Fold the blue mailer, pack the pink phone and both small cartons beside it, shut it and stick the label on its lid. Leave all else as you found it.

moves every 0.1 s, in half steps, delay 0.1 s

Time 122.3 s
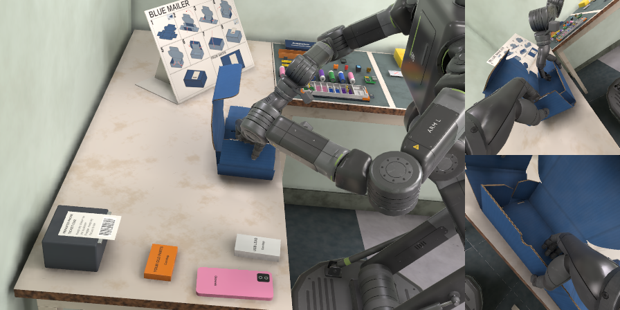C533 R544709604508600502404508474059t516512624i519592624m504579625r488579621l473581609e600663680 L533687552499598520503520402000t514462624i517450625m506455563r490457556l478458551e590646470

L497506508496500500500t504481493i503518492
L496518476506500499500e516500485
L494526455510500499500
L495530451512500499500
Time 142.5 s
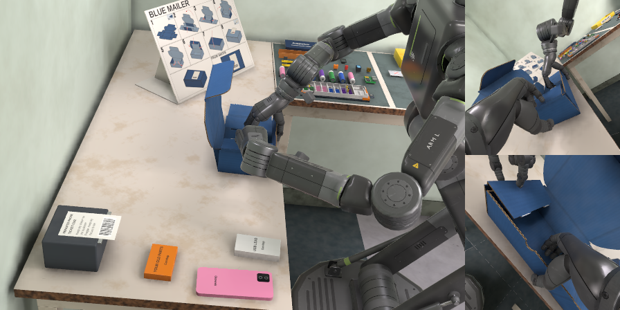C533 R545709604508600502404509474055t516513624i520588624m504579625r488579621l473581609e600663680 L534694560498586551503551414027t515487625i516435623m506456574r490460566l479461559e597662475

L498508480i500503500
L498512480i499495502
L498512480i498489504
L497518486i498485504
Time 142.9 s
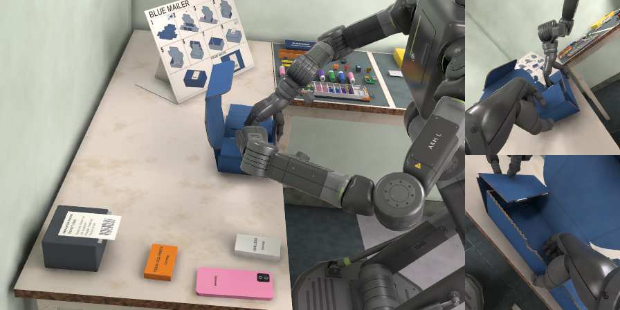C533 R545709604508600502404509474055t516513624i520588624m504579625r488579621l473581609e600663680 L534694557498586550503550414022t515487625i517443621m506456574r490460566l479461559e598661474

L497522492i498484503
L498526496i499485502
L496528498i499490501
L496530500i500495500
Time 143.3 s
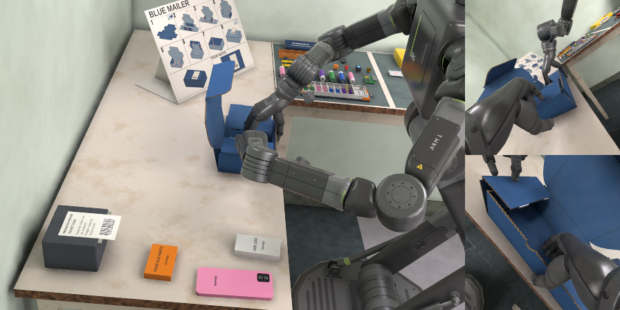C533 R545709604508600502404509474055t516513624i520588624m504580625r488579621l473581609e600663680 L534695555498586551503551414033t515487625i515422625m506456574r490460566l479461559e599661474

L496530500
Li499504500
Li499509500
Li499513500
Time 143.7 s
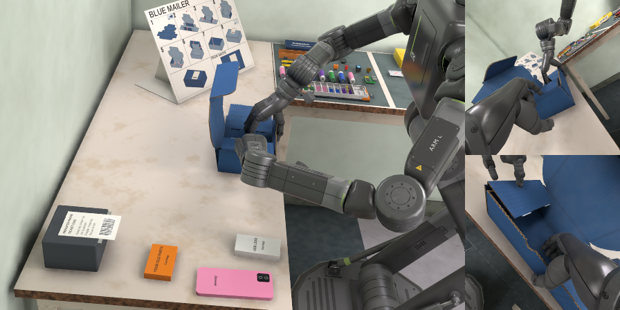C533 R545709604508600502404509474056t516513624i520588624m504580625r488579621l473581609e600663680 L534698555498586552502552414040t515487625i515409625m506456574r490460566l479461559e599662475

Li499514500
Li500516500
Li500517501
Li500518501
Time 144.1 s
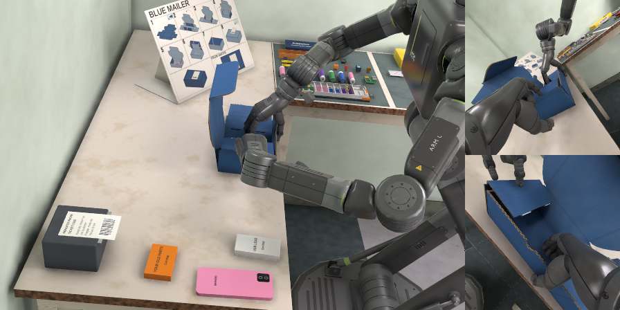C533 R546709604508600502404509474056t516513624i520588624m504580625r488579621l473581609e600663680 L534697555498585552502552415038t515487625i515412624m506456574r490460566l479461559e599662475

Li500518500
Li500518499
Li501519499
L496526498i501519499
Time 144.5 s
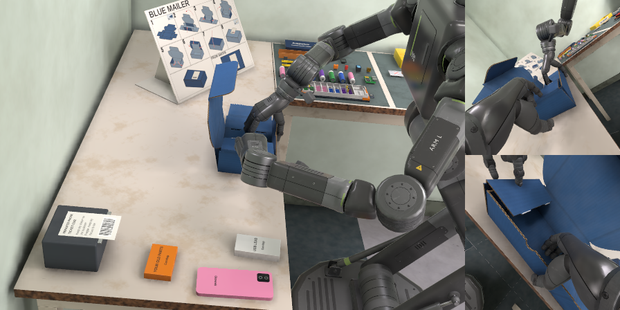C533 R546709604508600502404509474056t516513624i520588624m504580625r488579621l473581609e600663680 L534697555498585552502552415036t515487625i515415625m506456574r490460566l479461559e599662475

Li501519499
hold
L496526496i501519498
L497526492i501520498
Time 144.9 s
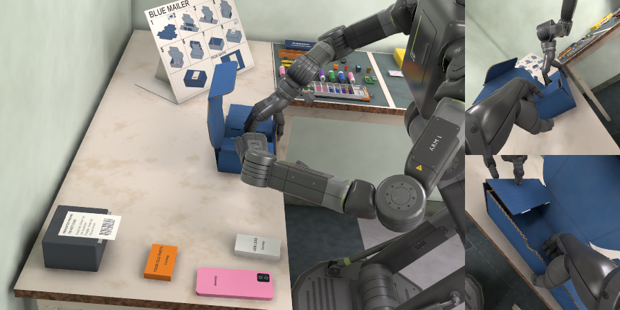C533 R546709604508600502404509474056t516513624i520588624m504580625r488579621l473581609e600663680 L534697555498585553502553415035t515487625i515417625m506456574r490460566l479461559e599662475

L495524487
L495524487i502519498
L495526487i502518498
L497530488
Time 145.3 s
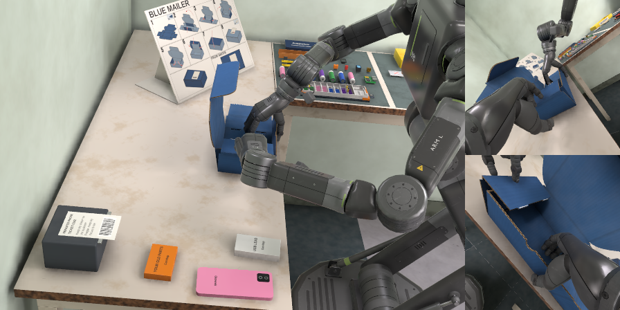C533 R546709604508600502404509474056t516513624i520588624m504580625r488579621l473581609e600663680 L533696553498585553502553415033t515487625i515422625m506456574r490460566l479461559e599662474

L497532490i501513499
L497536492i501512499e498498498
L497538492i501512499
Li501512499
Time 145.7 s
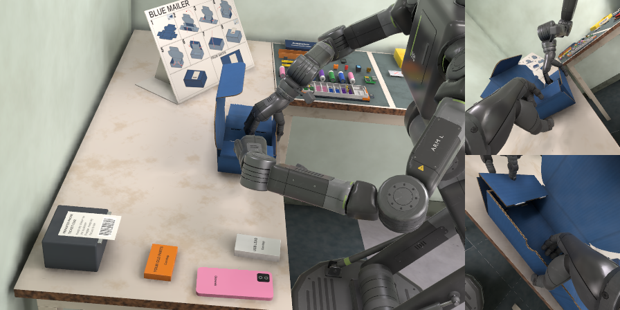C533 R546709604508600502404508474056t516513624i520588624m504580625r488579621l473581609e600663680 L533697552498585553502553415033t515487625i515422625m506456574r490460566l479461559e599662473

hold
hold
L498532500
L500526504
L499522508
